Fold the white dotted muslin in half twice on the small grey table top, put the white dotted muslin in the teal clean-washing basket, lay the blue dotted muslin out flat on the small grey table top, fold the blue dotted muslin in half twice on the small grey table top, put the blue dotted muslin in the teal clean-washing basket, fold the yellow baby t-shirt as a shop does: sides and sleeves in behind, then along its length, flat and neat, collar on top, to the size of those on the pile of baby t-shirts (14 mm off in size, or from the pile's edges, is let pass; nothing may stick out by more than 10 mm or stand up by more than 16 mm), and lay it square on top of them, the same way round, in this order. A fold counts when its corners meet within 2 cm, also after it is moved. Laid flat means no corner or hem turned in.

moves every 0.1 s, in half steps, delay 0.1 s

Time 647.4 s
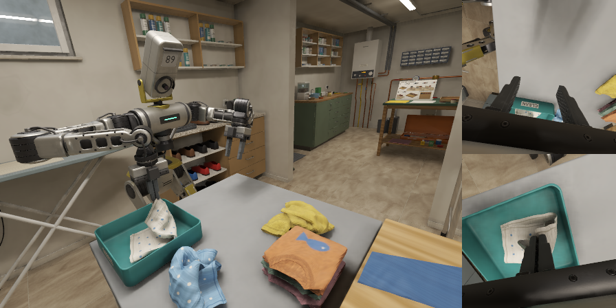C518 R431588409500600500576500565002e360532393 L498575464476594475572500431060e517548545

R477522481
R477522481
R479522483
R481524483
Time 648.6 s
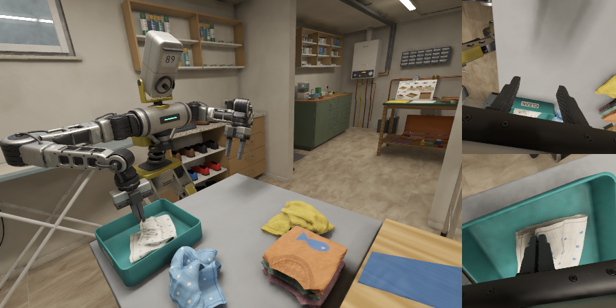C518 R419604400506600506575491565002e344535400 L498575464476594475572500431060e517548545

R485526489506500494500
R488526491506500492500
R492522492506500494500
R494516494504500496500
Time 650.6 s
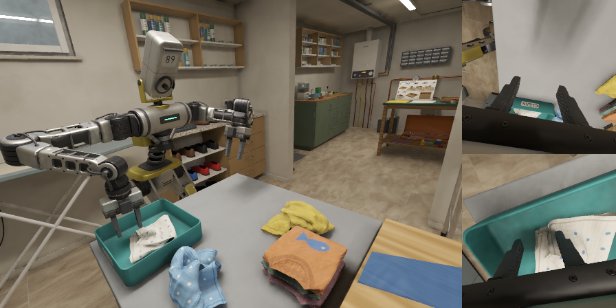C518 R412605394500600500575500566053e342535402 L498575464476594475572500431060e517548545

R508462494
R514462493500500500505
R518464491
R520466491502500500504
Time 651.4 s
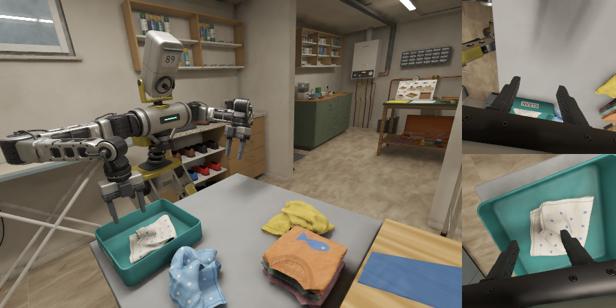C518 R419590390500600500575499566068e347534399 L498575464476594475572500431060e517548545

R506490496
R502498500500500502503
hold
hold
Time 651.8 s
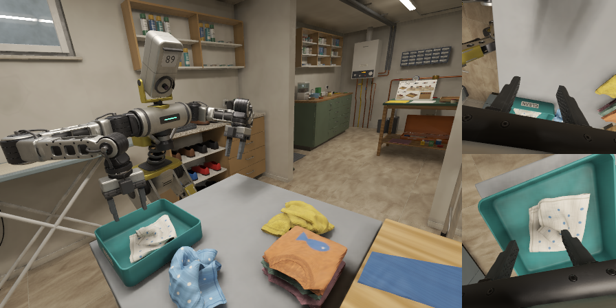C518 R419589390500600500575500566071e348534398 L498575464476594475572500431060e517548545

hold
hold
R500502502498494500495
R500504504496486500487
R500506506496478500500
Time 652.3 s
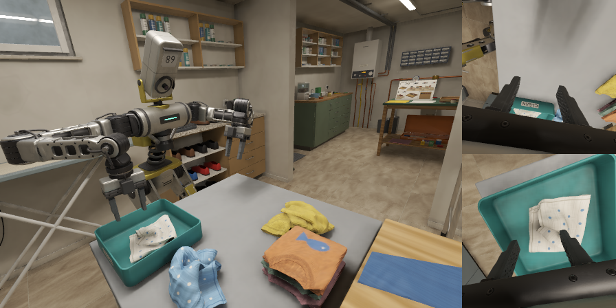C518 R419589391500600499572501569058e348534399 L498575464476594475572500431060e517548545

R502508506496472502492
R502510508494468502500
R502510510494468502492
R500510510494468502500
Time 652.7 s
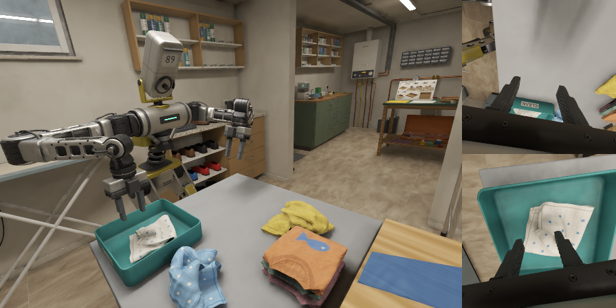C518 R420591392499600495555505583042e348534398 L498575464476594475572500431060e517548545

R502510510494466502492
R502510508494466502500
R502510508494466502493
R502510508494466502500
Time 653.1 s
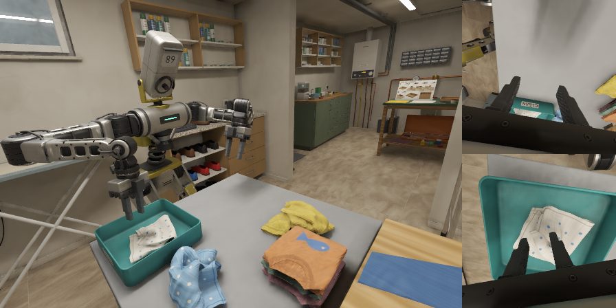C518 R420594394499599489529510595027e349534398 L498575464476594475572500431060e517548545

R502510510494468500492
R500512510494468500500
R500512508494468502491
R502514508494466502500
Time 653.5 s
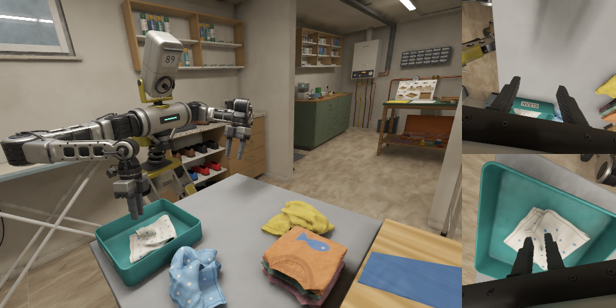C518 R421596396501599485508514599010e349535398 L498575464476594475572500431060e517548545

R502516510494466502497
R502522510494470502500
R502530508496476502500
R500536504498484500500
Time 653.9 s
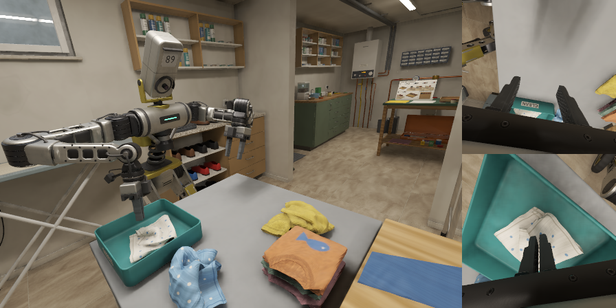C518 R421601398503598482486518597004e349535398 L498575464476594475572500431060e517548545

R500540500
R500540500500500500500
R500538500
R500530500
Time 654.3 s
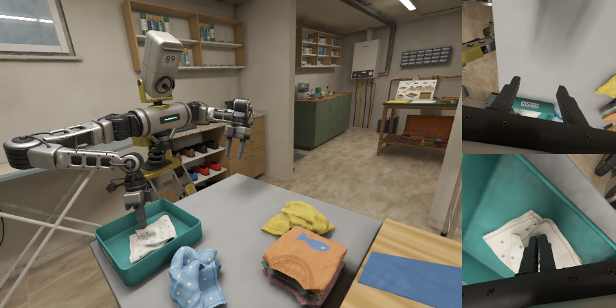C518 R421609398503598482483518597004e351537397 L498575464476594475572500431060e517548545

R500522500500500500507
R500512498506500502500
R502504494512500501507
R502504490512500501500
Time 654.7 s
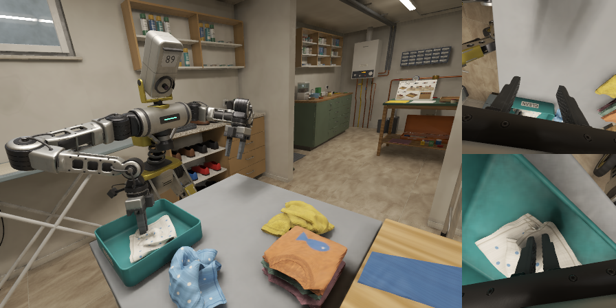C518 R421612398502599486483514597018e351537397 L498575464476594475572500431060e517548545

R502502490510500502508
R502502490506500502500
R502502492506500502507
R502502492
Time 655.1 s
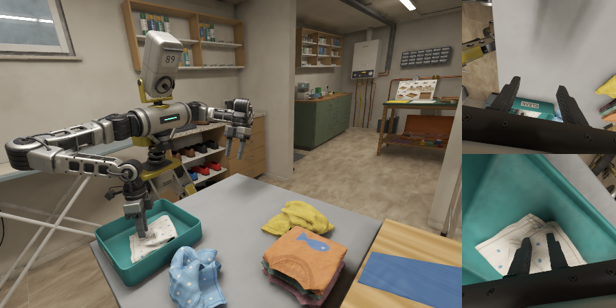C518 R422612396502600492483508598032e352537397 L498575464476594475572500431060e517548545

R502502492504500500508
R502502492
R500502492502500502500
R500502494502500502497
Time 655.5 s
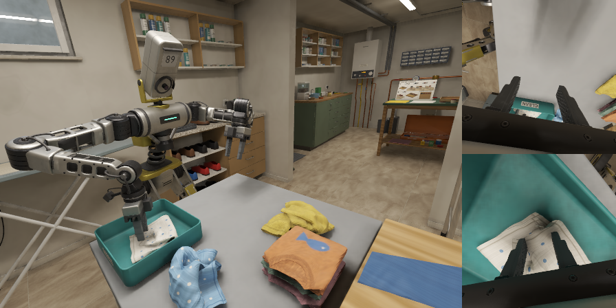C518 R422612394501600494483506598040e352537397 L498575464476594475572500431060e517548545

hold
hold
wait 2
R502502496500500500509
R502502492500500500517
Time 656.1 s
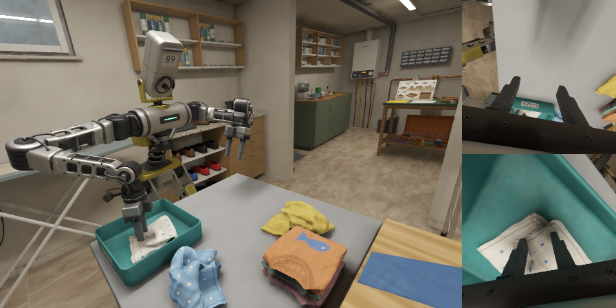C518 R422612394501600495483505598039e352537396 L498575464476594475572500431060e517548545

R502502492
R502502492502502500507
R502502490
R502502490500500500507
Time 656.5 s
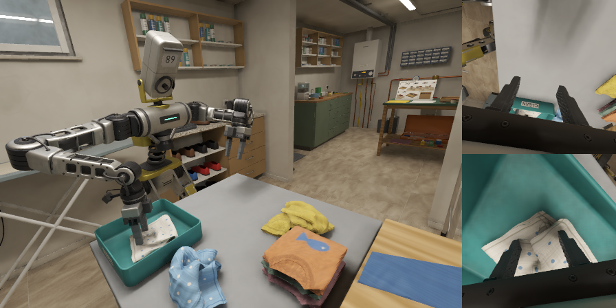C518 R422612392501600496483504598062e353537396 L498575464476594475572500431060e517548545

R502502490
R502502490500500500507
R502502490
R502502492500500500507
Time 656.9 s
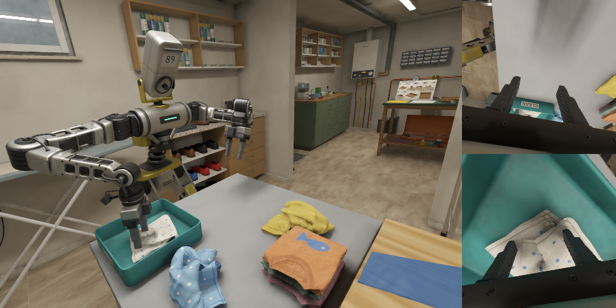C518 R423612390501600496483504598076e353537396 L498575464476594475572500431060e517548545

R502502490
R502502490500500502507
R502502490
R502502492500500500507
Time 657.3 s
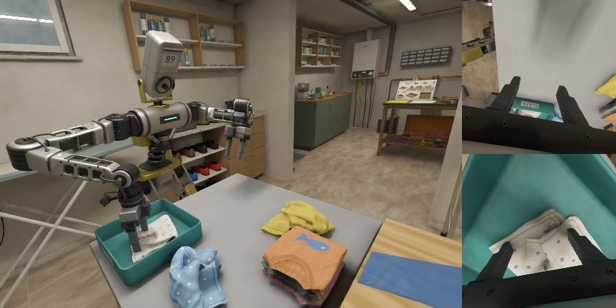C518 R423612388500600497483503598090e354537396 L498575464476594475572500431060e517548545

R500500490
R500502490500500500507
R502502490
R502500492
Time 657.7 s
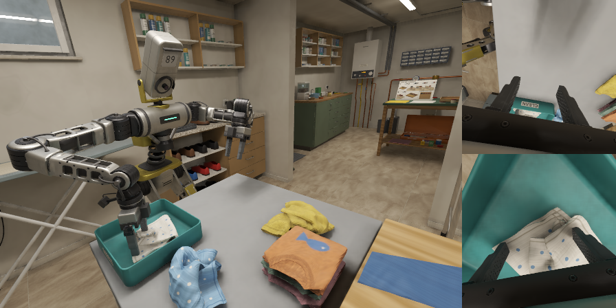C518 R423612387500600498483502598104e354537396 L498575464476594475572500431060e517548545

R502492494
R500480498
R500468500
R500460500
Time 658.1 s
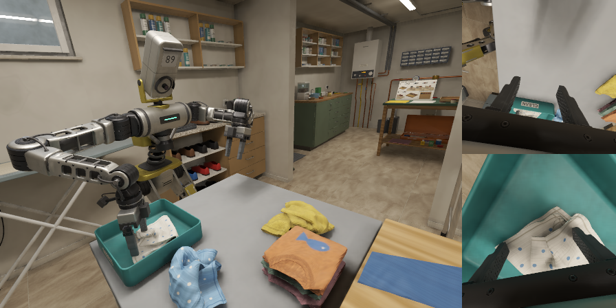C518 R423609386500600497483503598104e353537396 L498575464476594475572500431060e517548545

R500456500
R500452500
R500452500500504500500
R498456500500510500495
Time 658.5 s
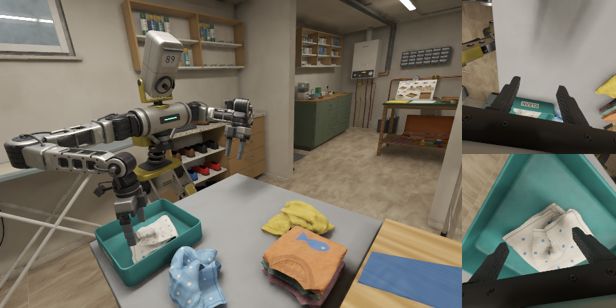C518 R423598386501600497484503599104e352535397 L498575464476594475572500431060e517548545

R494464502502518500500
R492472502502526500493
R492480504502530500500
R492486502502530500497
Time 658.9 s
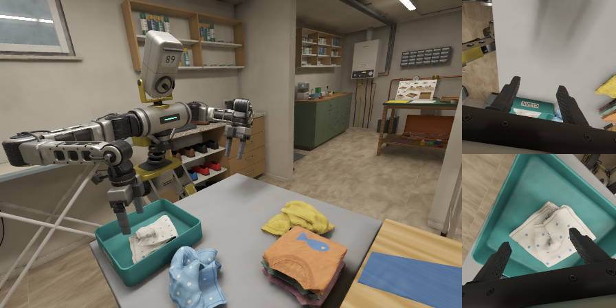C518 R422592386500600498498502600095e350534397 L498575464476594475572500431060e517548545

R490490502502528500500
R492492502502526500500
R494494502502522500500
R494496502502516500500
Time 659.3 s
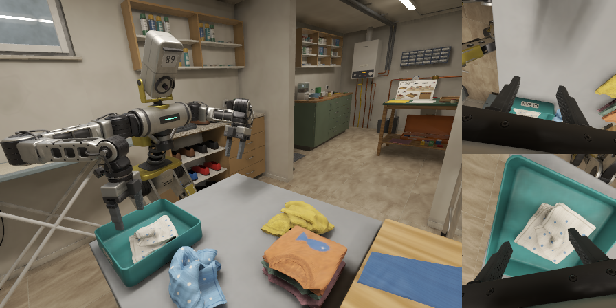C518 R420590387500600499519500598092e349534398 L498575464476594475572500431060e517548545

R496498502500510500500
hold
hold
R502504498500492502496
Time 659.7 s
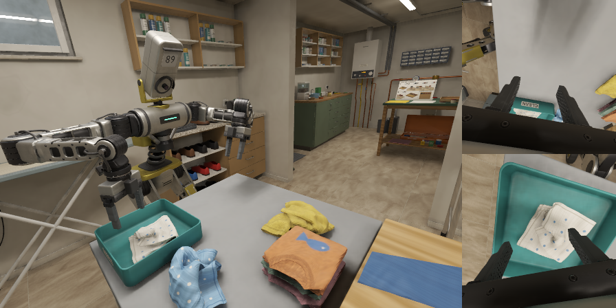C518 R420589387500600500525500597092e348534398 L498575464476594475572500431060e517548545

R502506498500484500493
R502510498500476500500
R502510498500470500497
R504512498500466500500
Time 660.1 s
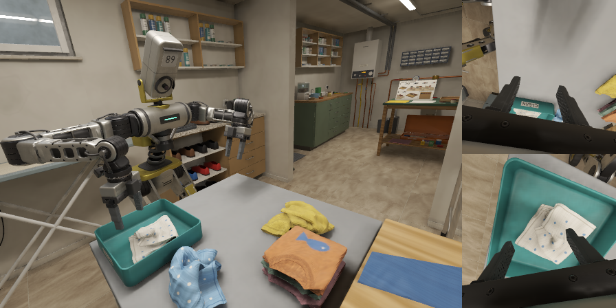C518 R420591387500600500512500599082e349534398 L498575464476594475572500431060e517548545

R504512498500464500497
R504512498500464500500
R504512498500464500497
R504510498500464500500
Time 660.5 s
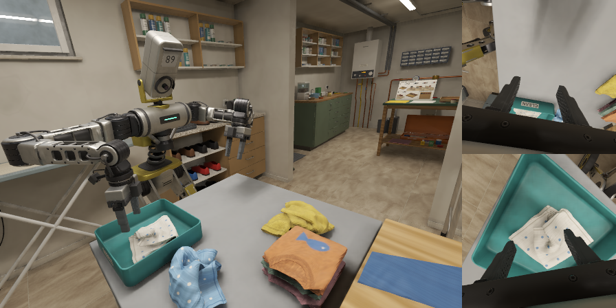C518 R421594386500600500485500599076e350535398 L498575464476594475572500431060e517548545

R504510498500466500497
R504512496500466500500
R504512496500464500497
R502510498500464500500
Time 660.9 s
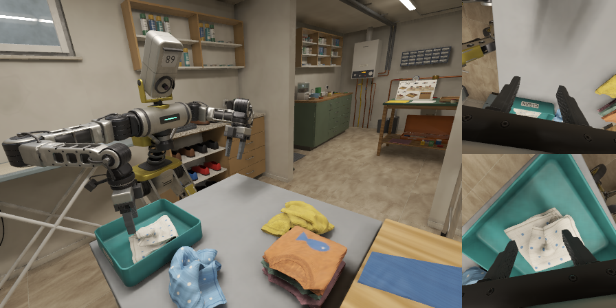C518 R422596386500600500460500591070e351535397 L498575464476594475572500431060e517548545

R502510498500466500497
R504510498500466500500
R504512498500464500497
R504512498500464500500
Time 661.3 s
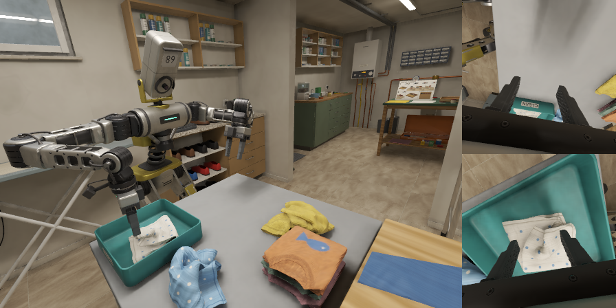C518 R422598385500600500437500578064e352536397 L498575464476594475572500431060e517548545

R504512498500464500497
R504510498500466500500
R504510498500466500497
R502512498500464500500
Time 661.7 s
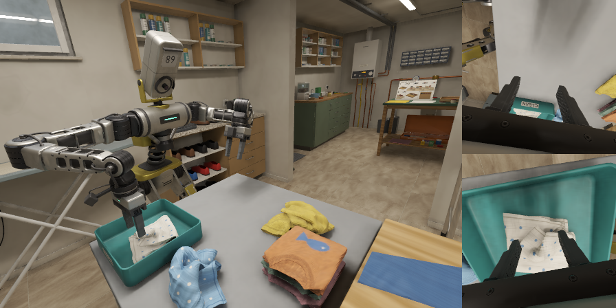C518 R423601385500600500417500556058e353536396 L498575464476594475572500431060e517548545

R502512498500464500497
R504512498500464500500
R504512498500466500497
R504512496500466500500
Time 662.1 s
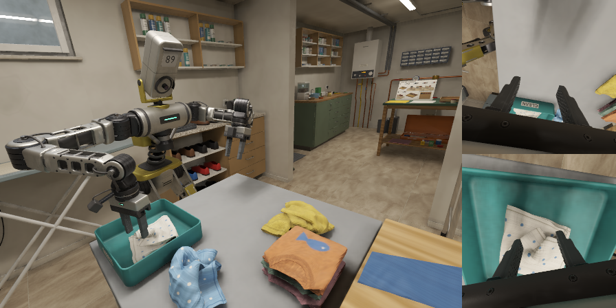C518 R424603384500600500406500534052e354537396 L498575464476594475572500431060e517548545

R504510498500468500500
R502508498500474500500
R502506498500482500500
R500504500500490500500
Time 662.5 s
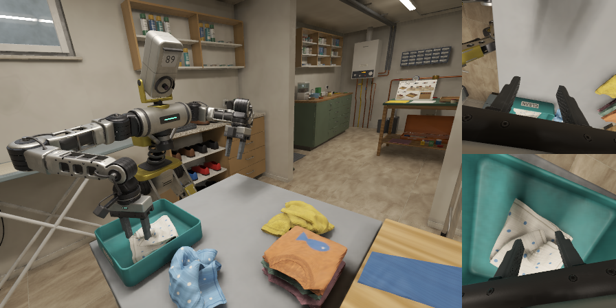C518 R424605384500600500401500513052e355538395 L498575464476594475572500431060e517548545

R500502500
hold
hold
R502500500500508500497
